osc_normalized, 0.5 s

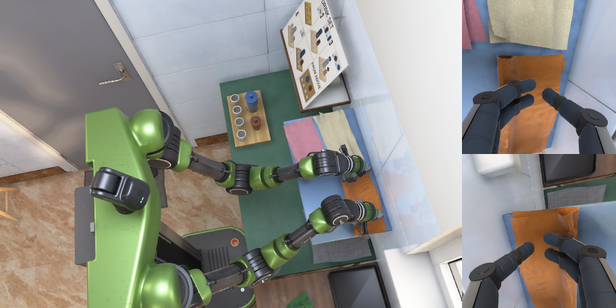R 711 -55 404, 29 -2 -96, -95 7 -29, 12, tips 0 -15 145, 12 15 147, -12 14 146. L 719 111 405, 29 0 -96, 96 2 29, 8, tips 0 13 145, 12 -12 146, -12 -13 146. Base. Camera 366 -329 1825, -6 40 -91, 98 -16 -13

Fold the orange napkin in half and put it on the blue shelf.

[-0.083, 0.004, -0.047, 0.000, 0.000, 0.000, 0.80, 0.000, 0.000, 0.000, 0.000, 0.000, 0.000, 0.000, 0.000, 0.000, -0.086, 0.000, -0.048, 0.000, 0.000, 0.000, 0.81, 0.000, 0.000, 0.000, 0.000, 0.000, 0.000, 0.000, 0.000, 0.000, 0.000, 0.000, 0.000]
